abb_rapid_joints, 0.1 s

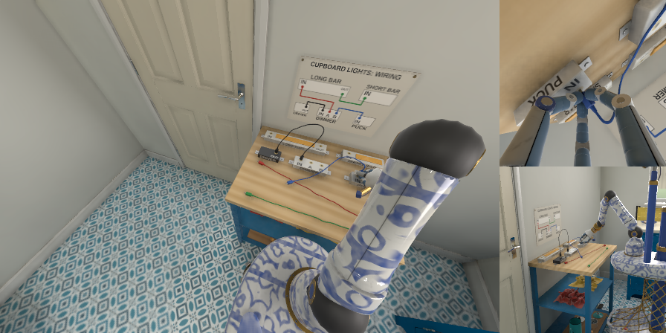R joints -2 33 -35 121 104 47 -141, 574 -126 48, 69 22 -69, 60 36 71, 7, tips 0 -8 145, 13 5 146, -11 5 145. Torso joints 494. Base. Camera 8 179 660, 55 22 -80, 37 -93 0
MoveAbsJ [-1.7,33.3,-35.2,121.4,104.3,47.4,-140.9], vmax, fine, tool0;
g_MoveTo 6.9;
Set_thumb [0.0,-8.3,144.8];
Set_index [13.1,5.2,145.7];
Set_middle [-10.8,5.3,145.1];
Set_torso [494.4];
Set_base [0.0,0.0,0.0];

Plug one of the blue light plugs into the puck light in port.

MoveAbsJ [-1.6,34.1,-34.9,121.3,105.1,47.5,-141.5], vmax, fine, tool0;
g_MoveTo 0.0;
Set_thumb [0.0,-8.6,145.1];
Set_index [-2.7,3.1,138.6];
Set_middle [3.2,3.6,138.9];
